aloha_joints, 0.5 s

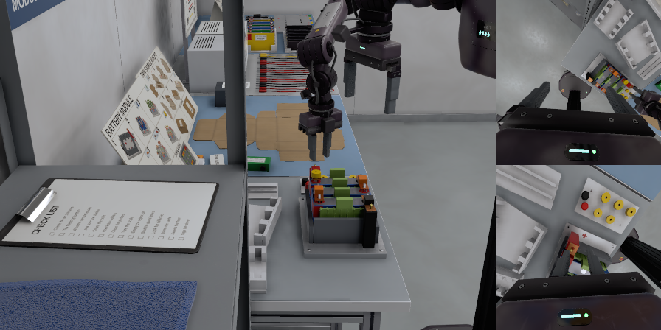R joints 59 73 -83 110 -71 -16 37, 374 -336 162, 0 0 -100, -100 6 0, 32. L joints 122 5 -112 79 -78 34 161, 511 -6 439, 0 0 -100, 0 -100 0, 110. Torso joints 915. Base. Camera 1296 849 829, -46 -78 -42, -86 51 -2
[2.122, 0.084, -1.947, 1.373, -1.369, 0.599, 2.815, 1.00, 1.024, 1.272, -1.456, 1.919, -1.234, -0.285, 0.646, 0.29, 0.915, 0.000, 0.000, 0.000]

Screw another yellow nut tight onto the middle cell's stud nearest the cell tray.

[2.121, 0.084, -1.949, 1.370, -1.369, 0.599, 2.812, 1.00, 0.947, 1.518, -1.508, 2.001, -1.067, -0.257, -0.604, 0.29, 0.915, 0.000, 0.000, 0.000]
